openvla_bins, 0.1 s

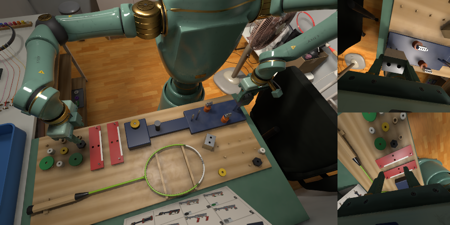R -316 69 571, -3 49 87, -10 -87 48, 53. L 340 -66 728, -3 49 87, -96 23 -16, 52. Base. Camera 733, 3 -49 -87

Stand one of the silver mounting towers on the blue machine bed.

128 128 128 128 128 128 123 127 128 129 128 128 128 96 128 128 128
